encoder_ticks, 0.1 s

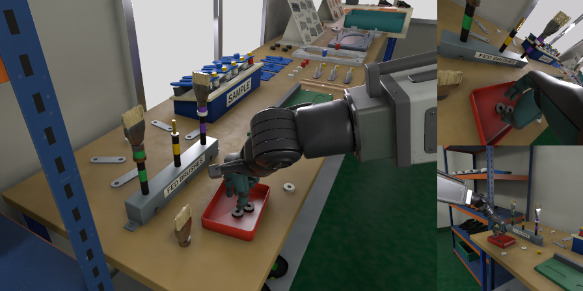R joints -20 73 20 -38 -61 80, 588 95 53, 0 0 -100, 71 -71 0, 27, tips 15 26 122, 24 68 123, 7 69 123, -9 31 75, -18 31 65. Torso joints 702. Camera 382 533 480, 42 -74 -53, -87 -49 0
1823,2876,20,1613,1351,2963,27,15,26,122,24,68,123,7,69,123,-9,31,75,-18,31,65,702

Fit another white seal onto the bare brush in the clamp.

1822,2897,16,1620,1334,2949,27,15,26,122,24,68,123,7,69,123,-9,32,77,-18,33,71,702
